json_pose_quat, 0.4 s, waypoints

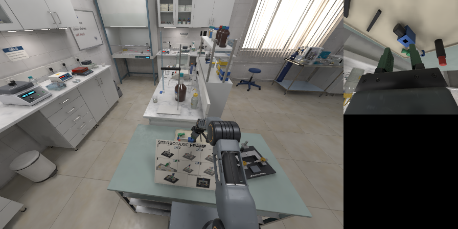R 658 70 108, 29 13 -95, -82 55 -18, 40. Base. Camera 25 177 830, 77 10 -63, 13 -99 0
{"arm": {"position": [0.658, 0.070, 0.108], "rotation": [0.161, -0.476, 0.864, -0.014], "gripper": 0.040}, "base": [0.000, 0.000, 0.000]}

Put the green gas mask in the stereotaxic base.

{"arm": {"position": [0.709, 0.147, 0.088], "rotation": [0.176, -0.752, 0.630, -0.085]}, "base": [0.000, 0.000, 0.001]}
